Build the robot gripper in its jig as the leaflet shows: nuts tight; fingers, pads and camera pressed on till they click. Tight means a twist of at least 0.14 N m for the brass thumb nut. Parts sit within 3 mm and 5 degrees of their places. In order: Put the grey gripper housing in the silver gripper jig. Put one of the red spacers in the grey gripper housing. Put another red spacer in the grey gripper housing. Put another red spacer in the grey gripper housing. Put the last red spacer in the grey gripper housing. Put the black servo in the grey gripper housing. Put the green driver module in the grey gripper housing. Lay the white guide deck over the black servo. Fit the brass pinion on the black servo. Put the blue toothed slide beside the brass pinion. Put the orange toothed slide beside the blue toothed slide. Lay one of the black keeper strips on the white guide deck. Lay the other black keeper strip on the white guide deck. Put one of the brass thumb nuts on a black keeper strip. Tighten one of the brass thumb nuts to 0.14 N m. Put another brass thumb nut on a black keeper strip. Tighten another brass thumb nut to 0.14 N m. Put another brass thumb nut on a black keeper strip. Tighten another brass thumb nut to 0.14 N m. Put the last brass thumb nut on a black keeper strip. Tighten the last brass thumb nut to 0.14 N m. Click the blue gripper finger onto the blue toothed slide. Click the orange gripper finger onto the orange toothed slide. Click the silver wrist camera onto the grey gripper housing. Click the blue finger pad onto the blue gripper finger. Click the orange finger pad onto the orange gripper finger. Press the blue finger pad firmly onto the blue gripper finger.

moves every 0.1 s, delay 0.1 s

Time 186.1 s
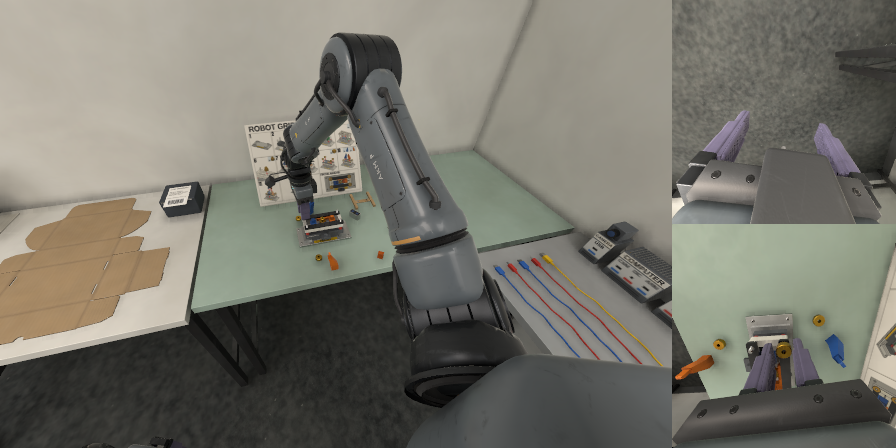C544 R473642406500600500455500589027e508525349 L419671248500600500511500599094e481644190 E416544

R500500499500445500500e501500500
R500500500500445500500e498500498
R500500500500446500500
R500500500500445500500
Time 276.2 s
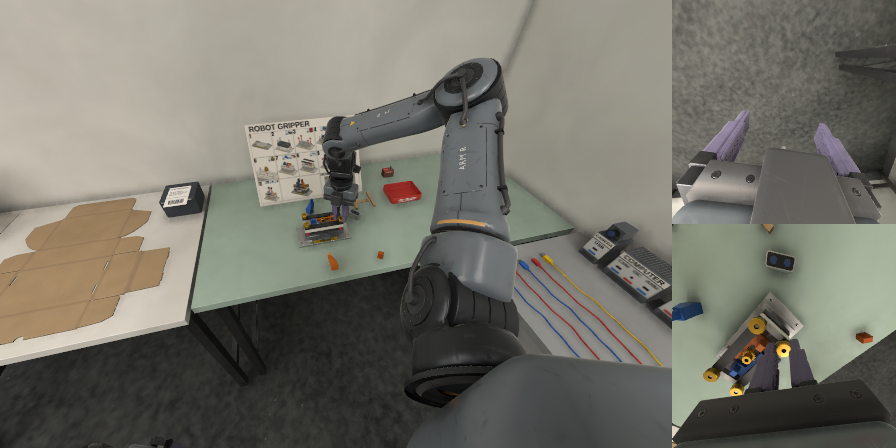C544 R504642400500600500588500453020e556537359 L419672248500600500511500599094e482644190 E416544

R500502500500555500500
R500502500500555500500
R500502500500556500500
R500502500500556500500
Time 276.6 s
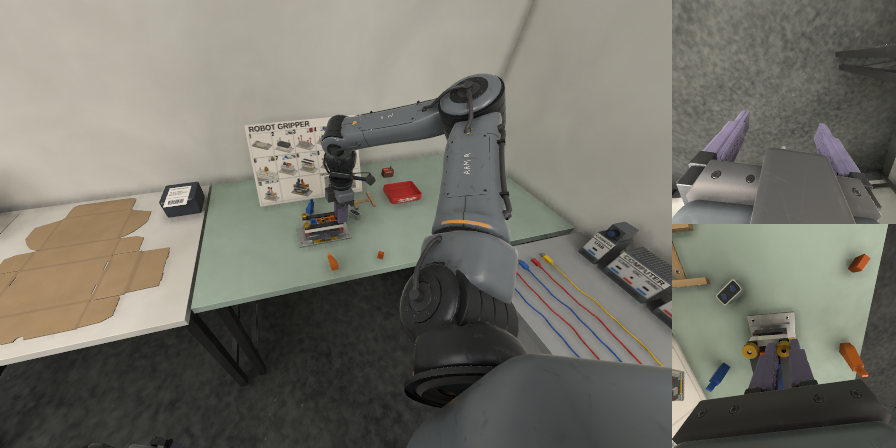C544 R503642401500600500523500403020e559543360 L419672248500600500511500599094e481644190 E416544

R500502500500555500500
R500502500500555500500
R500502500500556500500
R500502500500556500500e502502500
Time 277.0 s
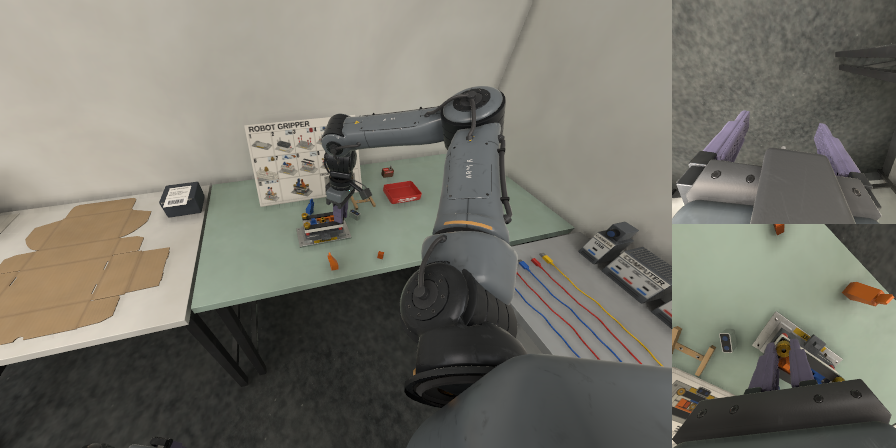C544 R503642401500600500442500419020e561548361 L419672248500600500511500599094e481644190 E416544

R500502500500555500500
R501502500500555500500
R501502500500545500500
R500502500500523500500
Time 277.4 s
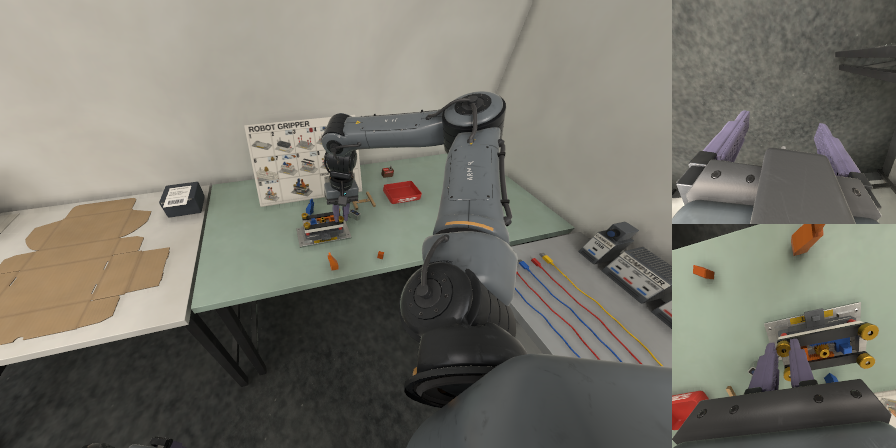C544 R504642401500600500400500490020e562550362 L419672248500600500511500599094e481644190 E416544

hold
hold
R500500500
hold
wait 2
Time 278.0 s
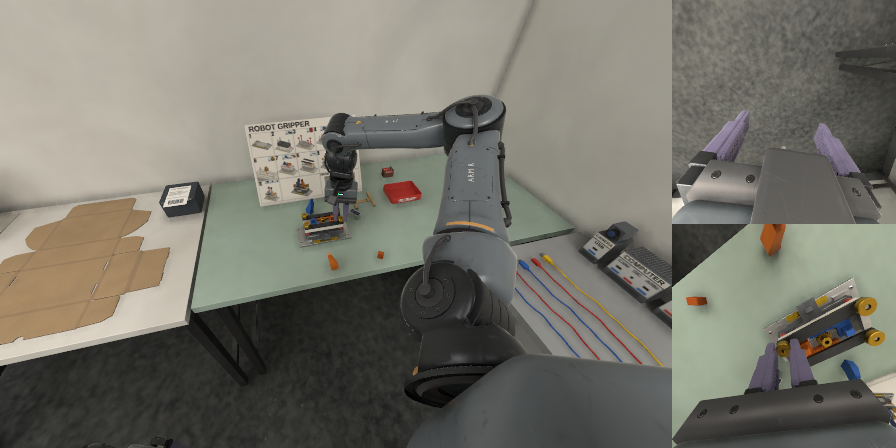C544 R504642401500600500401500511020e562551362 L419671248500600500511500599094e481644190 E416544

R500500500500500500510
R500500500500500500508
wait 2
R500500500500499500500
R500500500500484500500
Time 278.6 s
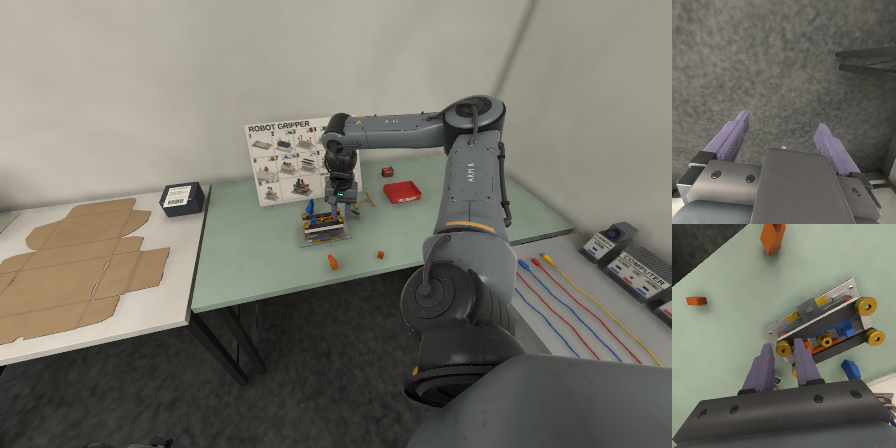C544 R504642401500600500401500510028e562551362 L419671248500600500511500599094e481644190 E416544

R500500500500462500500
R500500500500449500500
R500500500501447500500
R500500500500447500500
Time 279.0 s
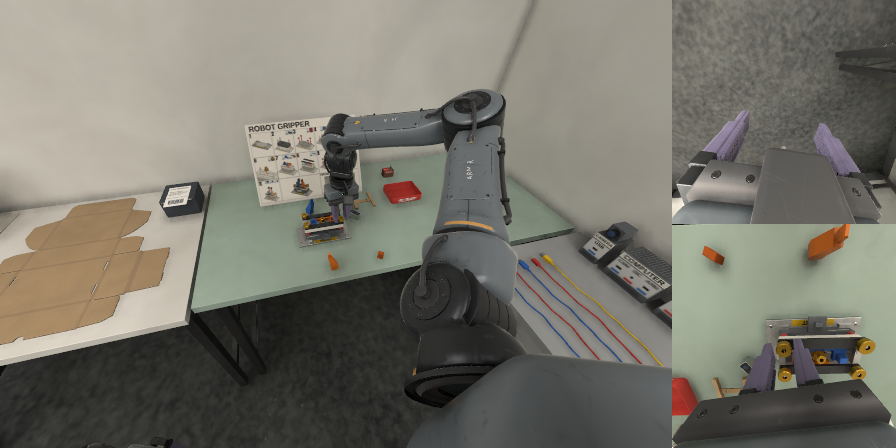C544 R504642401500600500412500453028e561548362 L419671248500600500511500599094e481644190 E416544

R500500500500446500500
R500500500500446500500
R500500499500446500500
R500500499500447500500
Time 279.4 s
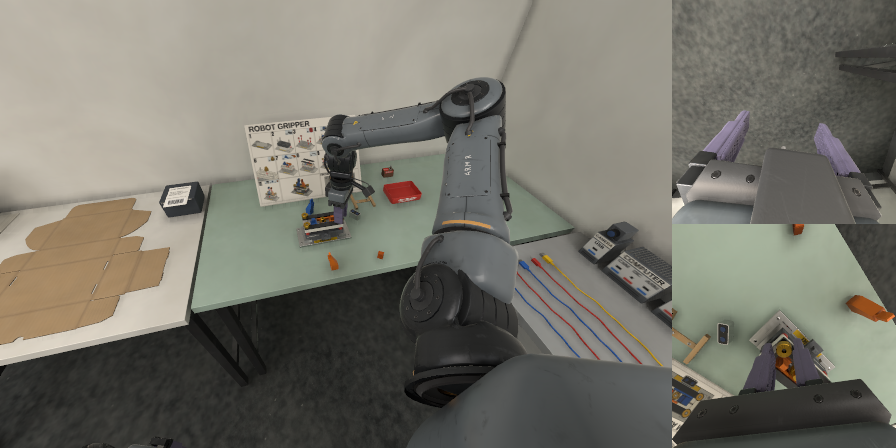C544 R504642401500600500476500403028e559544360 L419671248500600500511500599094e481644190 E416544

R500500500500447500500
R500500500500446500500
R500499500500446500500
R500500500500447500500
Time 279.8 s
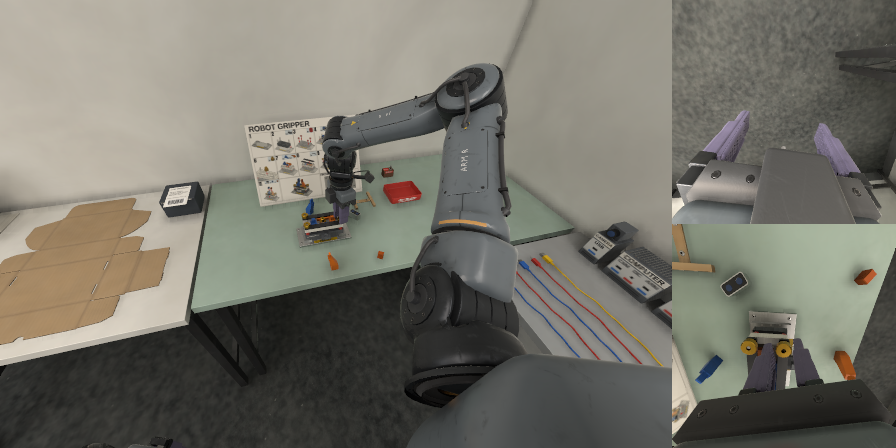C544 R503642400500600500556500417028e556539359 L419671248500600500511500599094e481644190 E416544

R500500500500447500500
R500500499500446500500
R500500500500446501500
R500500500500446501500
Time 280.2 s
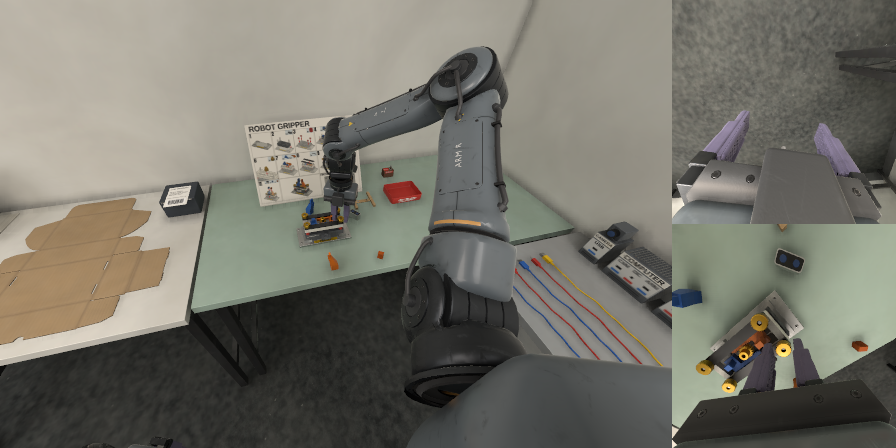C544 R504642400500600500599499485028e552533357 L419671248500600500511500599094e481644190 E416544

R501500500500447500500
R501500500501447500500
R500500500500447500500
R500500500500446500500
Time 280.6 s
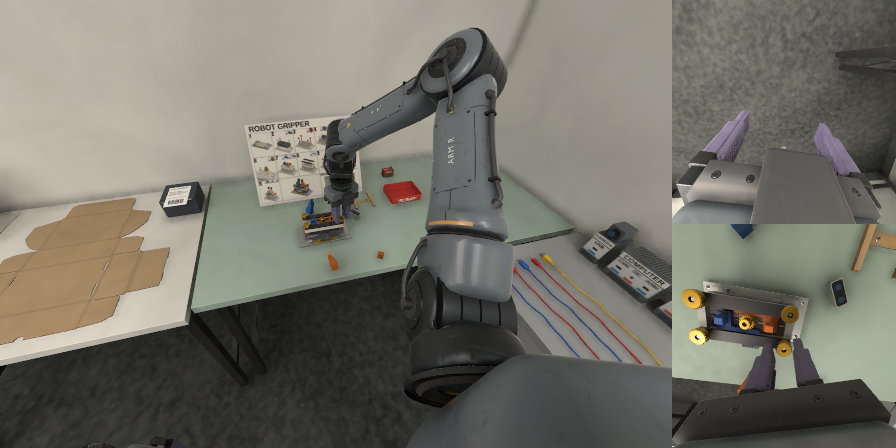C544 R504642400500600500578500563028e547527355 L419671248500600500511500599094e481644190 E416544

R500499501500446500500
R500500501500447500500
R500500500500447500500
R500500500500446500500
